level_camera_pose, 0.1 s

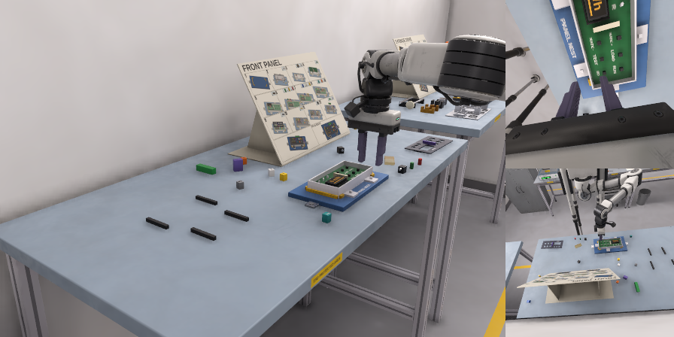R 284 352 1059, 0 100 0, -79 0 61, 34. Base. Camera 416, 0 34 94, 100 0 0
R571588515500600500421500561034 B500500500

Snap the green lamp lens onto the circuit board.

R585588525500600500421500561034
